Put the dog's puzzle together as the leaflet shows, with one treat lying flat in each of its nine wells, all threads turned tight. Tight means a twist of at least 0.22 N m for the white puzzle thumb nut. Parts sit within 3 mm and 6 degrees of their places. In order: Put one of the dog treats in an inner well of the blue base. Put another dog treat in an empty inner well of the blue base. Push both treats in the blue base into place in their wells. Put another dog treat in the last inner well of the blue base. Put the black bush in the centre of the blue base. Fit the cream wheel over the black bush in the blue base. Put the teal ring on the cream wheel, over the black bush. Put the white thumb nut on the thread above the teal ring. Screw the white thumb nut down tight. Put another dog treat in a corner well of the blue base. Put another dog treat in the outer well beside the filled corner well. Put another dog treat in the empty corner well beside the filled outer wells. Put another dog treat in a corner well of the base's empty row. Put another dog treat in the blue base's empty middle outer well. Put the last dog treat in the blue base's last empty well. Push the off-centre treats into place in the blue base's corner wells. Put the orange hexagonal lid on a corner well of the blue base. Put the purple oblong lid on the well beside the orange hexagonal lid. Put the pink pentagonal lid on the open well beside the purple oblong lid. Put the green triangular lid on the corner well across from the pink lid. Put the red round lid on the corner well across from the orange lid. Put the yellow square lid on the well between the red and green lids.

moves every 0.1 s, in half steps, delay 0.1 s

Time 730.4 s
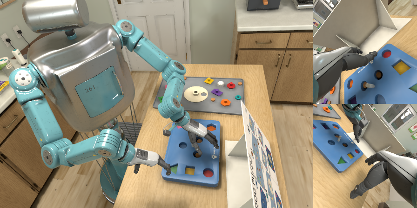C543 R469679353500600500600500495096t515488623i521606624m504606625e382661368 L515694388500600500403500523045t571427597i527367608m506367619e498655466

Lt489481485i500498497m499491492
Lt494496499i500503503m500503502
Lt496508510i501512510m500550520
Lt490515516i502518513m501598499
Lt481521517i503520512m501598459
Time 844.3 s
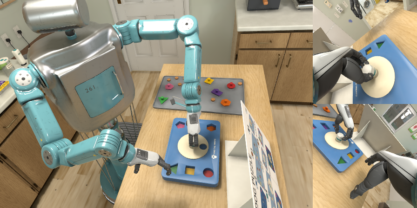C543 R469679353500600500600500495096t515488623i521606624m504606625e382662368 L511699398500600500502500600029t516476624i524432625m506432625e518610481

L500500500500538500500e505544517
L500500500500542500500t500469489m500515494
L500500500500544500500e499562517
L500500500498542499500e495556509
L502500501498554499500e489562491
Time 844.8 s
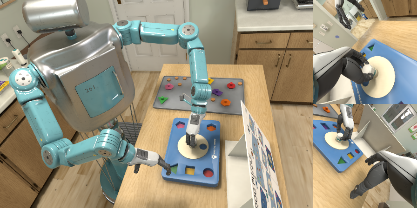C543 R469679353500600500600500495096t515488623i521606624m504606625e382661368 L511699398500600500537500593029t516476624i524432625m506432625e519620484

L502500501501580498500
L502500501500580500500
L500500500499546502500
hold
hold
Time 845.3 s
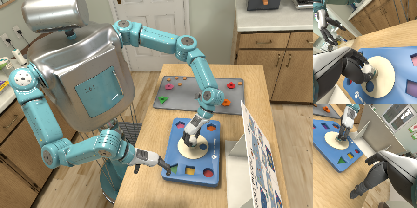C543 R469679353500600500600500495096t515488623i521606624m504606625e382661368 L511699398499600500578501563029t515476624i524432625m506432625e515631476

hold
Lt501475492i498513496m500513495
Lt500490498i499505499m500505499
Lt500501500i500499500m500499500
Lt500501500i500499500m500499500
Lt500501500i500498500m500498500
Lt500501500i500498500m500498500
Lt500505500i500495500m500495500
Lt500506500i500495500m500494500
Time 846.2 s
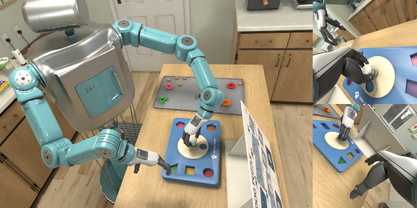C543 R469679353500600500600500495096t515488623i521606624m504606625e382661368 L511699398500600500578500563035t515479624i525428625m505429626e515630476

Lt500504500i499497500m501496500
Lt500501500
L500500500500496500500
L500500500501462498500
L502500501501424498500e523472557
